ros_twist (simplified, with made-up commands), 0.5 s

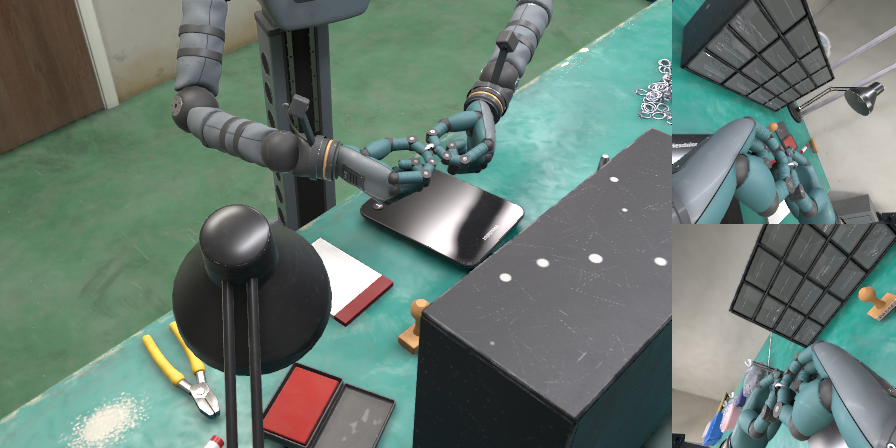R 564 -15 938, 0 100 7, 98 2 -20, 0, tips 17 39 107, 19 52 108, 6 44 74, -10 40 66, -21 39 60. L 566 -19 940, 8 -100 0, -98 -8 21, 0, tips 18 -40 106, 19 -51 108, 7 -45 63, -10 -42 57, -22 -42 51. Camera 1328 -457 1581, -70 26 -66, 38 92 -3

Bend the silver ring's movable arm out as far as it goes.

right_twist: {linear: {x: -0.001, y: -0.005, z: 0.000}, angular: {x: -0.05, y: 0.00, z: 0.04}}
right_gripper: {position: 0.000}
right_thumb: {thumb_x: 0.005, thumb_y: 0.029, thumb_z: -0.022}
right_index: {index_x: 0.006, index_y: -0.035, index_z: -0.022}
right_middle: {middle_x: 0.000, middle_y: 0.000, middle_z: -0.011}
right_ring: {ring_x: 0.000, ring_y: 0.000, ring_z: -0.010}
right_little: {little_x: 0.002, little_y: 0.002, little_z: -0.009}
left_twist: {linear: {x: -0.004, y: -0.006, z: 0.000}, angular: {x: 0.02, y: 0.00, z: 0.13}}
left_gripper: {position: 0.000}
left_thumb: {thumb_x: 0.000, thumb_y: 0.000, thumb_z: 0.000}
left_index: {index_x: 0.000, index_y: 0.000, index_z: 0.000}
left_middle: {middle_x: 0.000, middle_y: 0.000, middle_z: 0.000}
left_ring: {ring_x: 0.000, ring_y: 0.000, ring_z: 0.000}
left_little: {little_x: 0.000, little_y: 0.000, little_z: 0.000}
